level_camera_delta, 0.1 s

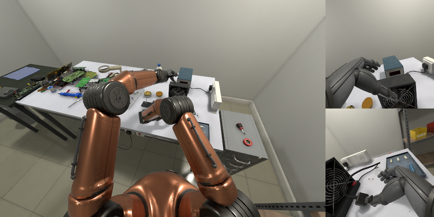R 61 585 507, 38 37 85, 88 14 -45, 57, tips 12 4 105, 18 74 105, 3 74 105, -10 76 102. L 83 409 637, 61 75 25, 6 28 -96, 79, tips 13 6 104, 18 -85 105, 3 -85 105, -11 -85 102. Camera 1410, 0 74 67, 100 0 0

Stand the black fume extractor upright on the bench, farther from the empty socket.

R497506508492487489501t500500500i500500500m500500500r500500500 L515519518503504508499t500500500i500500500m500500500r500500500
